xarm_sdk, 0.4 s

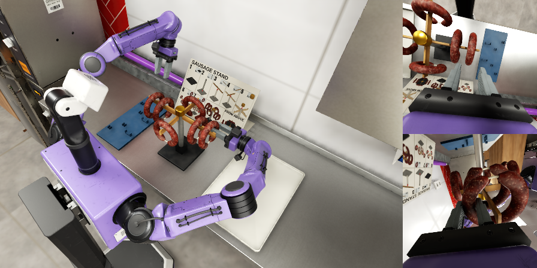R 557 -90 240, -14 99 -1, -99 -14 -1, 30. L 527 218 372, -32 -4 -95, -14 99 0, 41. Base. Camera -76 -586 1104, 49 45 -75, 70 -71 4
right.set_servo_cartesian([556.6, -89.7, 240.2, -120.7, 89.0, -22.6])
right.set_gripper_position(274)
left.set_servo_cartesian([527.0, 217.7, 372.4, 179.8, -18.6, -172.1])
left.set_gripper_position(369)
base.move(0.0, 0.0, 0.0)

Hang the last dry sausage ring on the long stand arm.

right.set_servo_cartesian([556.1, -87.9, 228.6, -115.8, 89.1, -17.8])
right.set_gripper_position(410)
left.set_servo_cartesian([526.9, 216.3, 372.7, 179.8, -18.6, -172.1])
base.move(0.1, 0.0, 0.0)
